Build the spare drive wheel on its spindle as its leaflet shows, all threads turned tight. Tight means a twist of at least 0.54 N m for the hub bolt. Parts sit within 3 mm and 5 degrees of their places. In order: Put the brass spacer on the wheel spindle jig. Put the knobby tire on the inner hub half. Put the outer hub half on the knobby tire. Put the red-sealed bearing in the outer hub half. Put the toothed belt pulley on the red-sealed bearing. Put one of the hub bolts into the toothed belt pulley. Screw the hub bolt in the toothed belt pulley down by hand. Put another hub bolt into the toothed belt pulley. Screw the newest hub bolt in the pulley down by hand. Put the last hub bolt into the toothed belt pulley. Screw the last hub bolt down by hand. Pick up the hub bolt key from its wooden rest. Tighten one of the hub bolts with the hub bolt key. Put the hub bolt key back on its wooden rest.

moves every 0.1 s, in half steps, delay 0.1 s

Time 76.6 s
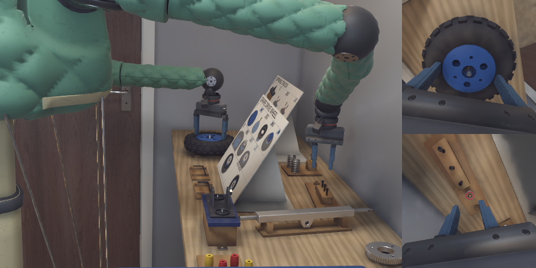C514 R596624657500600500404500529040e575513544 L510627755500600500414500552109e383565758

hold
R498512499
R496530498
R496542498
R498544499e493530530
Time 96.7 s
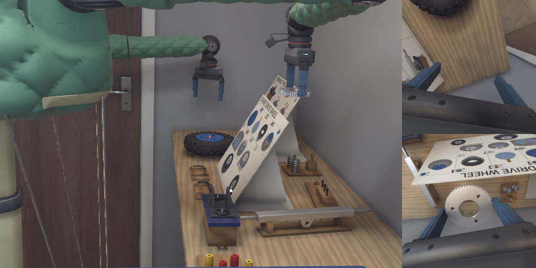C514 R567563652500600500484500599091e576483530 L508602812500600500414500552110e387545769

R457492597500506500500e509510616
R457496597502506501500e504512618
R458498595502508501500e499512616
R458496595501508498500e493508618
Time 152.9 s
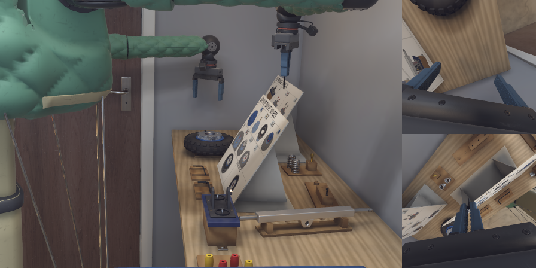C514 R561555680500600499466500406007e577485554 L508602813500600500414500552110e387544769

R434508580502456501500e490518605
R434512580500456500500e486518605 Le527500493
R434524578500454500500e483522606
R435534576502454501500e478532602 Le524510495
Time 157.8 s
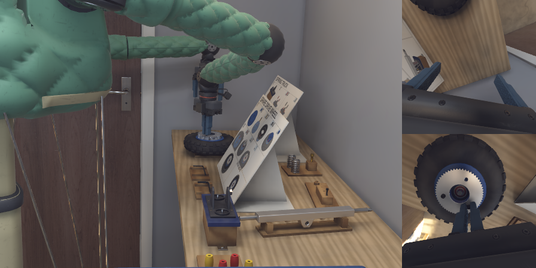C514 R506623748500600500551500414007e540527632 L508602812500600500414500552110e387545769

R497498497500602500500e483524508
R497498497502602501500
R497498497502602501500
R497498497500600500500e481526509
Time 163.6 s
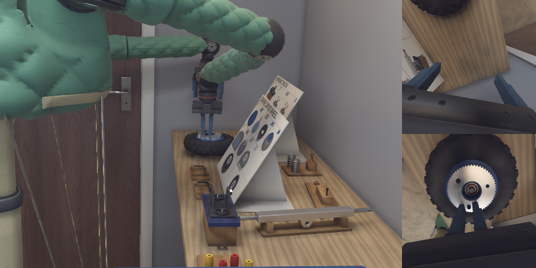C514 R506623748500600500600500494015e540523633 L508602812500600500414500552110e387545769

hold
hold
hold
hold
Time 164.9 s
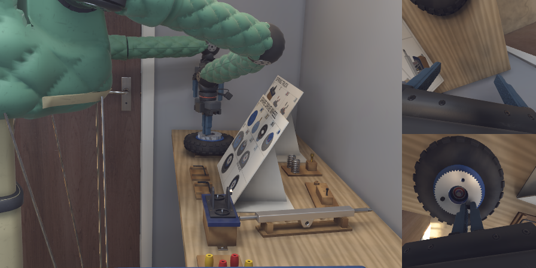C514 R506623748500600500540500409007e540527632 L508602812500600500414500552110e387545769

R497498497500604500500e483524508
R497498497500602500500
R497498497500602500500
R497498497500600500500e482526507
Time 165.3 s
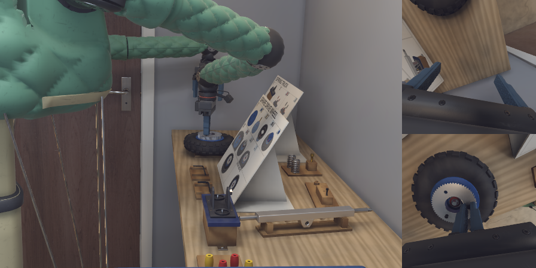C514 R506623748500600500464500407007e540531630 L507602812500600500414500552110e387545769

R497498497502600501500
R497498497502602501500e482528505
R499498497500600500500
R497498497500600500500e480526511
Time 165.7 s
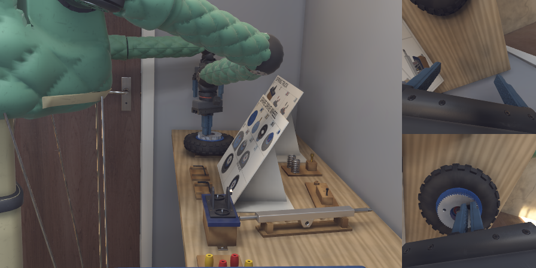C514 R506623748500600500409500458007e539535629 L507602812500600500414500552110e387545769

R497498497502602501500
R499498497502604501500e480528506
R499498497499604502500
R499498497499602502500
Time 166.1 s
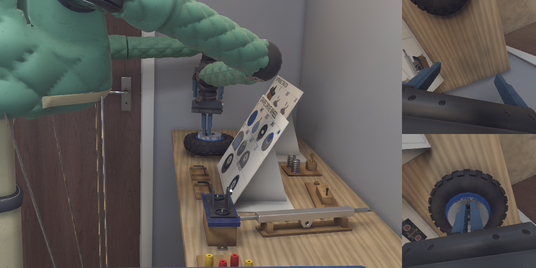C514 R506623748500600499406500535007e538539628 L507601812500600500414500552110e387545769

R497498497500600500500e480528506
R497498497501602498500
R497498497500600500500
R497498497502602501500e477530507
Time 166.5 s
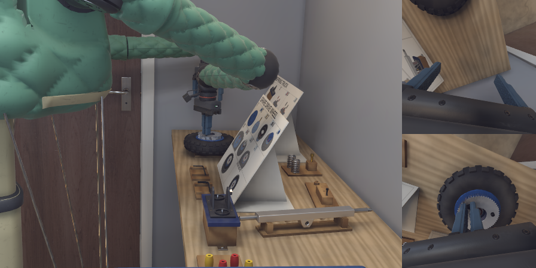C514 R506623748500600499457501590007e536545626 L508602812500600500415500552110e387545769

R499498497502600501500
R499498497500600500500
R499498497500602500500e473530507
R497498497500602500500
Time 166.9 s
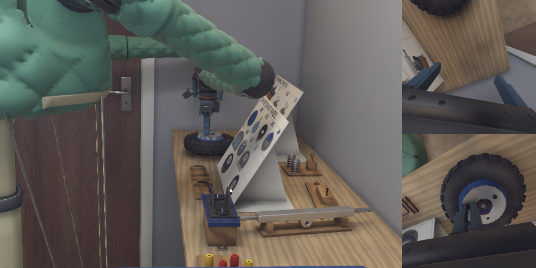C514 R506623748500600499532501595007e534551624 L507602812500600500414500552110e387545769

R497498497500592500510e473526507
R497498497502558501508
hold
hold
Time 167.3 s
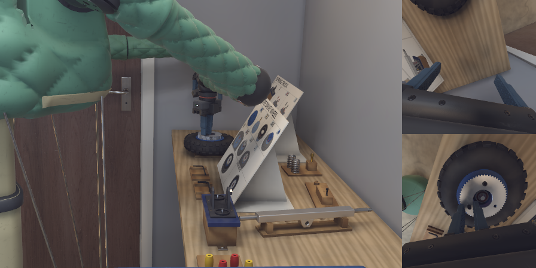C514 R506624748499600500570500571015e532555623 L507602812500600500414500552110e387545769

R501496498500492500500
R501496498500458500500
R499496497501420498500e501474522
R499494497501402498500
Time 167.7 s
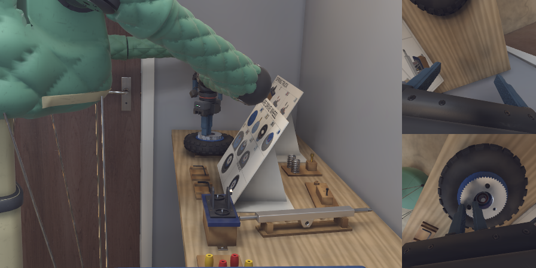C514 R506624748500600500544500590015e533552624 L508602812500600500414500552110e387545769

R500494496500400500500
R500496496499400502500e498472523
R499496497500400500500
R501496498500398500500
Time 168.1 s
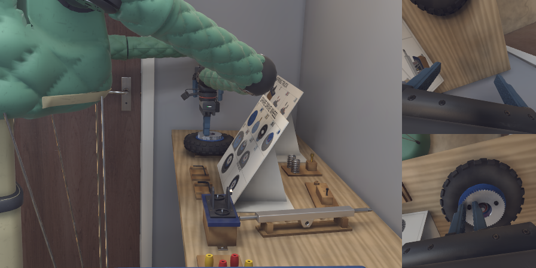C514 R506623748500600500470500595015e536546626 L508602812500600500414500552110e387545769

R500498496500400500500e496476523
R499496497500400500500
R499494497500400500500
R499496497499398502500e490482522
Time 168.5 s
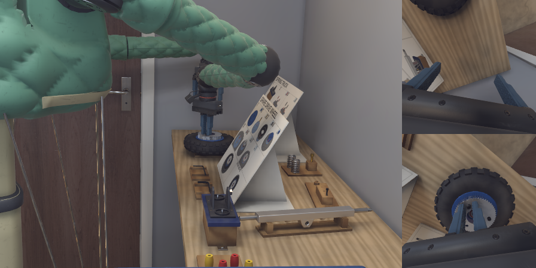C514 R506624748500600500412500547015e538541627 L508602812500600500414500552110e387545769

R502496496500398500500
R499496497500400500500
R497498497500400500500e488488521
R499494497500398500500
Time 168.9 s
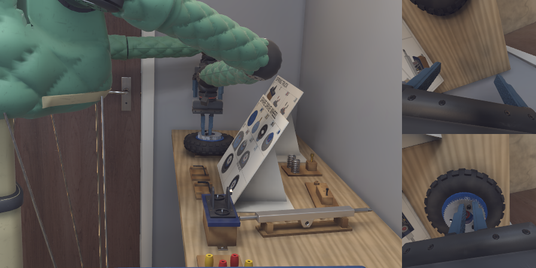C514 R506624748500600500404500473015e539536629 L507602812500600500414500552110e387545769

R499494497500398500500e489482524
R499496497500400500500
R499496497500400500500
R498496495500398500500e487494518
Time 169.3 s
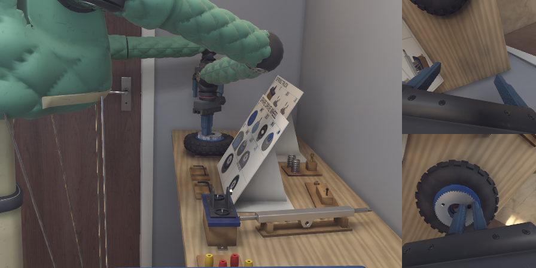C514 R506623748500600500450500413015e540531630 L507602812500600500414500552110e387545769

R500496496500400500500
R501496498500398500500e486494518
R499496497500398500500
R499496497500398500500e486496518
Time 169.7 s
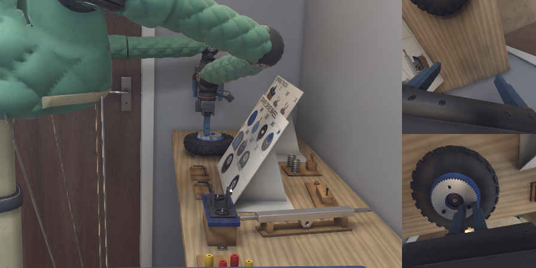C514 R506623748500600500525500403015e540528631 L508602812500600500414500552110e387545769

R500498496500400500500
R500496496502400501500e489496515
R500496496500408500500
R501496498500442500500
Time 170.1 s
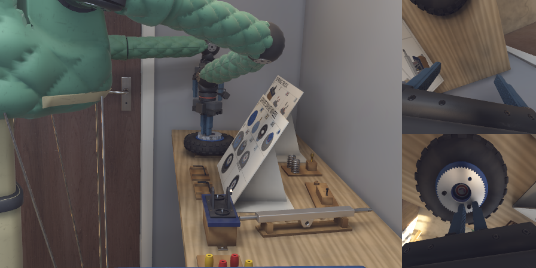C514 R506623748500600500584500446015e540525632 L507602812500600500414500552110e387545769

R499496497
hold
R499496497500500500485
hold
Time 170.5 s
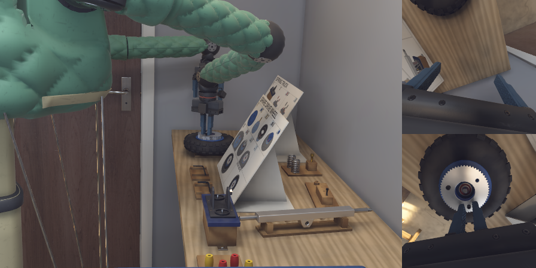C514 R506623748500600500589500454015e540525632 L508602812500600500414500552110e387545769

hold
hold
hold
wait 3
R499496497500544500500e484514511
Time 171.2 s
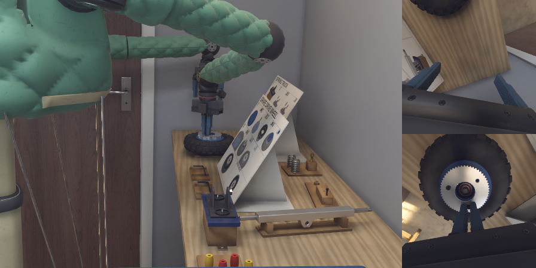C514 R506624748500600500589500454007e540525632 L508602812500600500414500552110e387545769

R499496497500586500500
R499496497500600500500e484518511
R499496497500600500500
R499496497501602498500
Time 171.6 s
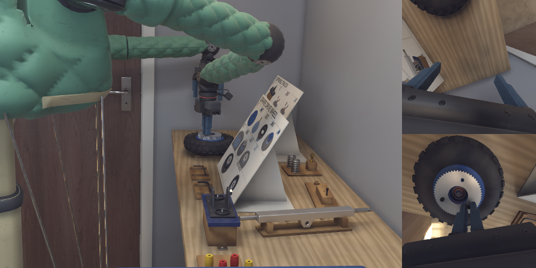C514 R506624748500600500538500408007e540527632 L507602812500600500414500552110e387545769

R499496497501604498500e483524508
R499496497500600500500
R499496497500600500500
R499496497500600500500e482524507
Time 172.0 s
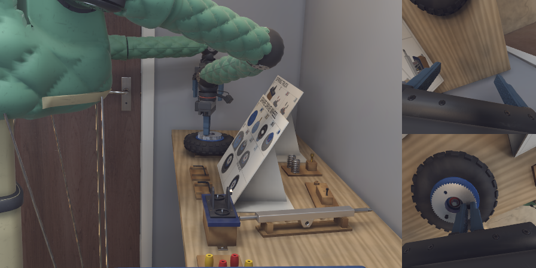C514 R506624748500600500462500408007e540531630 L507602812500600500414500552110e387545769

R497496497502598501500
R497496497500602500500e482524507
R499496497500602500500
R499496497500600500500e481524509
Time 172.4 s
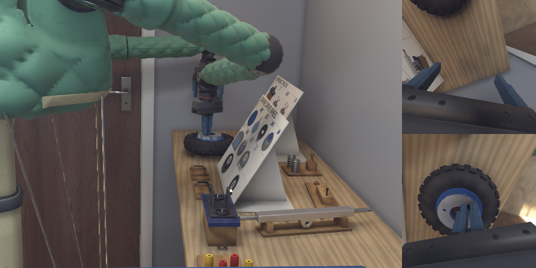C514 R506624748500600500409500459007e539535629 L508602812500600500414500552110e387545769

R499496497500602500500
R499496497500602500500
R497496497502600501500e482526507
R497496497502598501500
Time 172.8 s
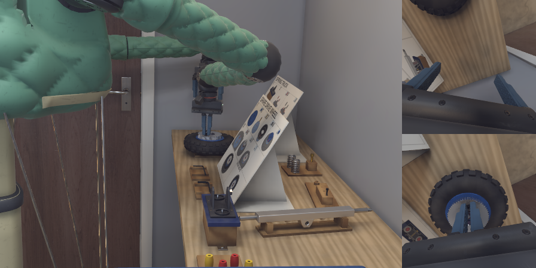C514 R506624748500600500406500534007e538539627 L507602812500600500414500552110e387545769

R497496497500602500500
R499496497500602500500e476528509
R499496497500600500500
R499496497500600500500e476526509
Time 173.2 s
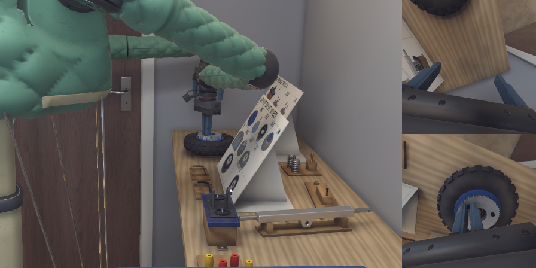C514 R506624748500600499457500590007e536545626 L507602812500600500414500552110e387545769

R499496497500600500500
R499498497501602498500
R497498497503600499500e477528507
R497498497502598501500
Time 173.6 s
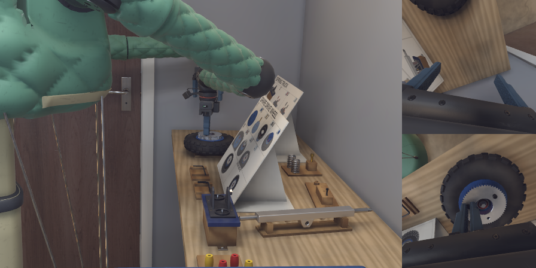C514 R506624748500600500532500595006e534550624 L507602812500600500414500552110e387545769

R497498497500594500510
R497498497500556500509
R497498497502520501500
R499496497
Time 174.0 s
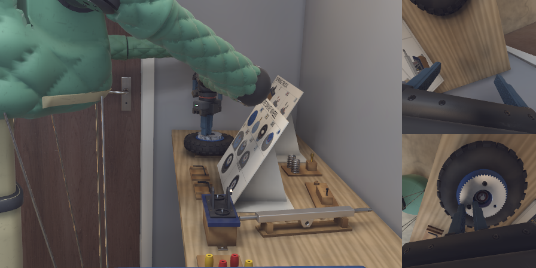C514 R506624748500600500570500571015e532555623 L507602812500600500414500552110e387545769

R499496497500492500500
R499496497500456500500e496480523
R499498497500420500500
R501494498500402500500
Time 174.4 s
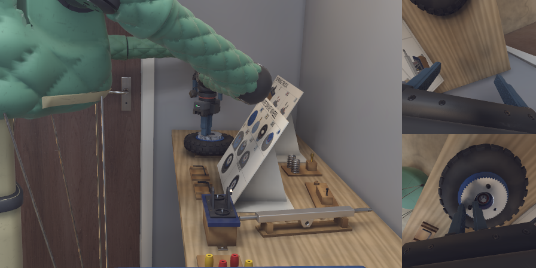C514 R506624748500600500545500589015e533552624 L508602812500600500414500552110e387545769

R499496497500398500500e501470522
R502496496500400500500
R500496496500398500500
R499496497500400500500e495478522
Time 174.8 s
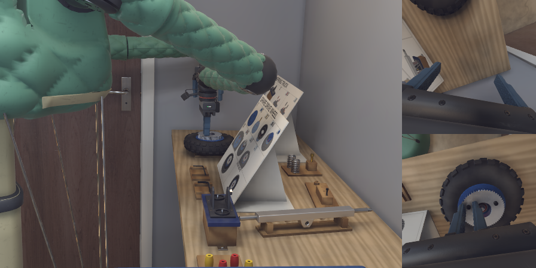C514 R506624748500600500469500595015e536546626 L507602812500600500414500552110e387545769

R499496497500400500500
R499494497499400502500e494476524
R500496496499400502500
R499496497500400500500e492480523
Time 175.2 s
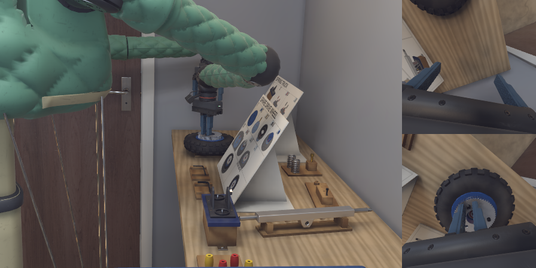C514 R506624748500600500412500547015e538540627 L507602812500600500414500552110e387545769

R499496497500400500500
R499496497500400500500
R499496497500400500500e488486521
R499496497500400500500
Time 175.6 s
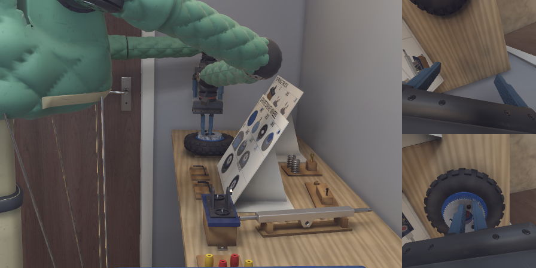C514 R506624748500600500404500472015e539535629 L507602812500600500414500552110e387545769

R499496497500400500500e488484521
R498496495500402500500
R499494497500398500500
R500498496500398500500e487492518
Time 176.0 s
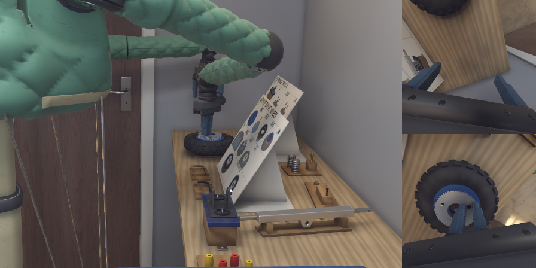C514 R506624748500600500450500414015e540531630 L507602812500600500414500552110e387545769

R499496497500398500500
R501494498500400500500
R499496497500398500500e486498518
R500498496500398500500
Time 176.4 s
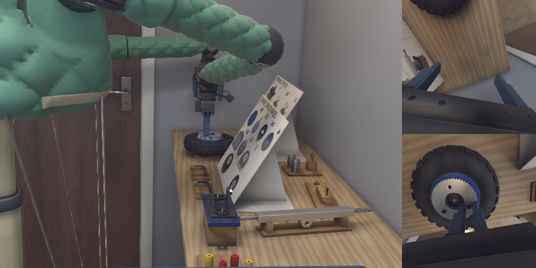C514 R506624748500600500525500403015e540528632 L507602812500600500414500552110e387545769

R499496497500400500500e486496516
R499496497502402501500
R499496497500406500500e485500515
R500496496500442500500
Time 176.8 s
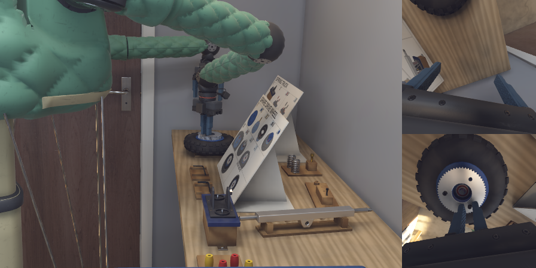C514 R506624748500600500584500445015e540525632 L507602812500600500414500552110e387545769

hold
R500498496500498500500
R499498497500500500485
R499496497
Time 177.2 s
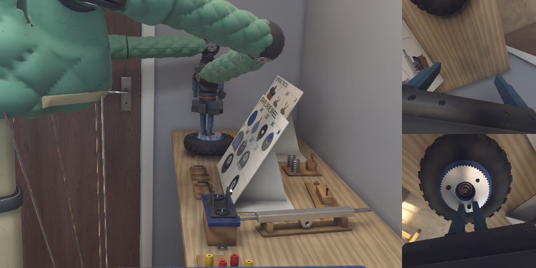C514 R506624748500600500589500454015e540525632 L507602812500600500414500552110e387545769

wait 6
R500494496
hold
hold
R499494497500542500500e484514512
